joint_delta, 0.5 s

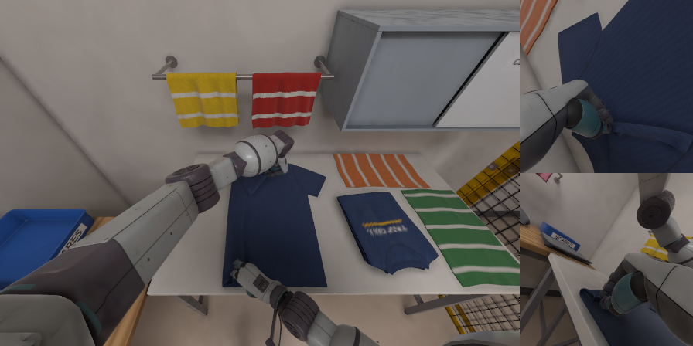R joints -11 31 -41 124 15 -14 -6, 315 80 36, 39 48 -79, 51 60 61, 0, tips 21 47 154, 29 65 155, 6 60 153. L joints 70 0 -75 44 47 -70 -45, 815 -46 37, 23 63 -74, -14 78 61, 0, tips 19 -53 153, 31 -66 156, 6 -60 155. Torso joints 562. Base. Head 0 46. Camera 117 0 764, 69 0 -72, 0 -100 0

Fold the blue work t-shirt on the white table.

Rt504535485i500476489m501492496 L500501500502500499500500t503484494i498513495m500505497 B500500500
